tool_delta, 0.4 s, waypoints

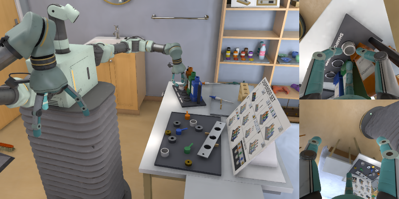R -275 362 593, 0 100 0, 29 0 96, 142, tips 0 -82 147, 71 41 147, -71 41 147. L 197 680 1500, 20 98 3, 38 -11 92, 41, tips 0 29 147, 24 -14 146, -25 -13 147. Base. Camera 1537, -1 47 88, 100 2 0

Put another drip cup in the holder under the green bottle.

R500499500500500500500t500500500 L478404460498502483507t500503500i503498500m497497500 B500500500
